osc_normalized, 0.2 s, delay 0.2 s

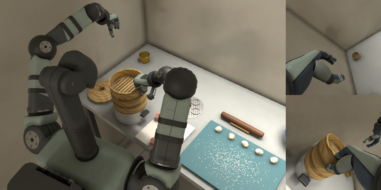R 467 63 186, 3 22 -98, 19 96 22, 5, tips 12 26 105, 17 43 106, 3 43 104, -11 45 102. L 663 282 321, 13 2 -99, -98 -18 -13, 44, tips 13 -11 105, 20 -67 105, 5 -68 105, -8 -34 55. Base. Camera -239 -384 1022, 60 36 -72, 45 -89 -7

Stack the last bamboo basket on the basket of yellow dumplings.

[-0.002, -0.001, 0.013, 0.000, 0.000, 0.000, 0.51, 0.000, -0.047, -0.003, 0.000, 0.046, -0.018, 0.000, 0.054, 0.006, 0.000, 0.055, -0.002, 0.000, 0.000, 0.000, 0.000, 0.000, 0.000, -0.10, 0.000, 0.000, 0.000, 0.000, 0.000, 0.000, 0.000, 0.000, 0.000, 0.000, 0.000, 0.000, 0.000, 0.000, 0.000]
